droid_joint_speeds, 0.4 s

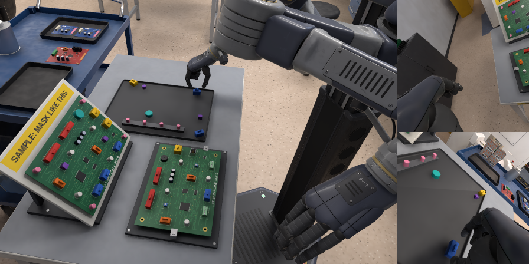R joints -8 -44 38 122 26 -48 -2, 255 -370 49, 1 0 -100, 93 -37 1, 22, tips 15 21 125, 15 73 125, 6 44 74, -10 41 66, -22 39 59. L joints -11 104 84 127 -71 -102 -114, 328 382 308, 0 0 -100, -100 0 0, 96, tips 15 12 123, 21 -106 124, 4 -106 125, -13 -107 122, -28 -104 102. Torso joints 708. Base. Camera 596 540 751, -26 -66 -70, -94 33 4

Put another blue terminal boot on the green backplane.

[0.03, 0.03, -0.12, -0.19, -0.06, 0.19, -0.02, 0.73, 0.000, 0.000, 0.000, 0.000, 0.000, 0.000, 0.000, 0.000, 0.000, 0.000, 0.000, 0.000, 0.000, 0.000, 0.000, 0.00, 0.00, 0.00, 0.00, 0.00, 0.00, 0.00, 0.00, 0.000, 0.000, 0.000, 0.000, 0.000, 0.000, 0.000, 0.000, 0.000, 0.000, 0.000, 0.000, 0.000, 0.000, 0.000, 0.000, 0.000, 0.000, 0.000]
